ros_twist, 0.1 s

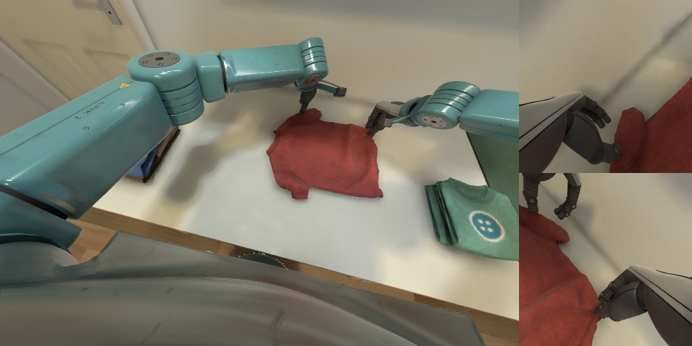R 630 -258 22, 3 0 -100, 99 14 3, 0, tips 15 41 125, 21 51 125, 4 48 126. L 672 -33 44, 0 0 -100, -100 7 0, 41, tips 15 -19 124, 21 -75 125, 4 -76 125. Base. Head 12 62. Camera 179 13 452, 46 10 -88, 21 -98 0

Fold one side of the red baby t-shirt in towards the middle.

right_twist: {linear: {x: 0.000, y: 0.000, z: 0.000}, angular: {x: 0.00, y: 0.00, z: 0.00}}
right_gripper: {position: 0.000}
right_thumb: {thumb_x: 0.000, thumb_y: 0.000, thumb_z: 0.000}
right_index: {index_x: 0.000, index_y: 0.000, index_z: 0.000}
right_middle: {middle_x: 0.000, middle_y: 0.000, middle_z: 0.000}
left_twist: {linear: {x: -0.010, y: -0.001, z: -0.029}, angular: {x: 0.00, y: 0.00, z: 0.00}}
left_gripper: {position: 0.041}
left_thumb: {thumb_x: 0.000, thumb_y: 0.000, thumb_z: 0.000}
left_index: {index_x: 0.000, index_y: 0.000, index_z: 0.000}
left_middle: {middle_x: 0.000, middle_y: 0.000, middle_z: 0.000}
cmd_vel: {linear: {x: 0.000, y: 0.000}, angular: {z: 0.00}}
head: {pan: 0.00, tilt: 0.00}
